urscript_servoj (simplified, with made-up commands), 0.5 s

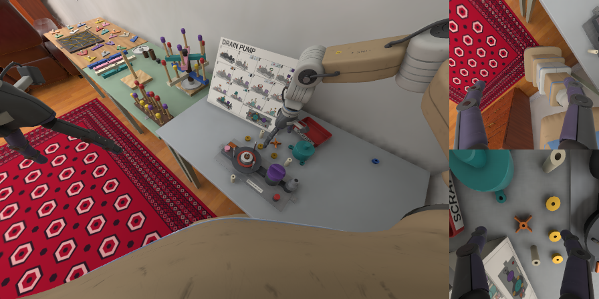R joints 97 30 -120 86 -65 7 31, 416 -311 49, 0 0 -100, -42 91 0, 125, tips 0 -72 147, 0 70 148. L joints 151 39 -122 130 -67 41 -94, 269 239 310, 0 0 -100, 0 -100 0, 126, tips 0 75 146, 0 -74 147. Torso joints 568. Base. Camera 68 -41 566, 53 -6 -84, -15 -99 -2
right: servoj([1.6926, 0.5240, -2.0920, 1.4937, -1.1353, 0.1260, 0.5402])
right: rq_move(1)
right: set_thumb([0.000, -0.072, 0.147])
right: set_index([0.000, 0.070, 0.148])
left: servoj([2.6381, 0.6839, -2.1255, 2.2721, -1.1752, 0.7205, -1.6345])
left: rq_move(0)
left: set_thumb([0.000, 0.075, 0.146])
left: set_index([0.000, -0.074, 0.147])
set_torso([0.568])
set_base([0.000, 0.000, 0.0000])

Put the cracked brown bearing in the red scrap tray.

right: servoj([1.7256, 0.5301, -2.0774, 1.5176, -1.1660, 0.1421, 0.5527])
right: rq_move(36)
right: set_thumb([0.000, -0.062, 0.146])
right: set_index([0.000, 0.061, 0.147])
left: servoj([2.6387, 0.6846, -2.1262, 2.2724, -1.1762, 0.7200, -1.6356])
